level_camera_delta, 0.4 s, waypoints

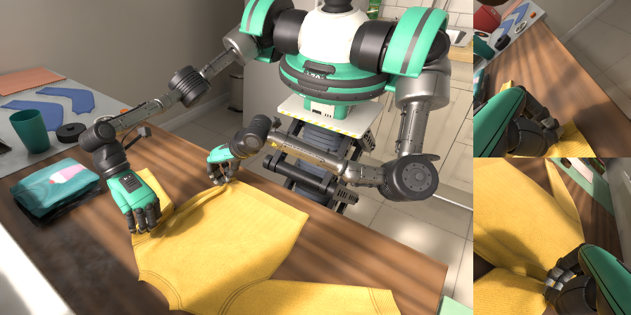R -202 528 492, 0 100 0, 77 1 -64, 0, tips 16 45 122, 21 56 125, 3 53 124, -12 51 122, -28 52 109. L -26 535 663, -1 100 1, 78 1 -63, 0, tips 13 -44 123, 21 -47 125, 4 -49 126, -12 -47 122, -27 -49 109. Base. Camera 563, 0 58 82, 100 0 0

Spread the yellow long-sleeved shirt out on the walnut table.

R501494498500501500500t503523488i499484493m501494497r500499500l500500500 L501496499500500500500t506472486i498517492m500510495r500499500l500500500 B500500500
